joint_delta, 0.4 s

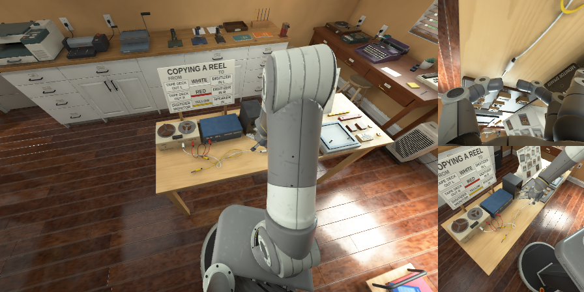R joints -24 31 -20 125 -22 14 -23, 564 -13 60, 27 -21 -94, 70 71 4, 24, tips 0 -27 157, 30 124 157, 0 21 159, -30 123 158. Torso joints 773. Camera 11 170 810, 56 10 -82, 17 -98 0

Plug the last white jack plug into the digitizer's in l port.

R417539431488526512601502t500501501i500501500m500503501r500502499
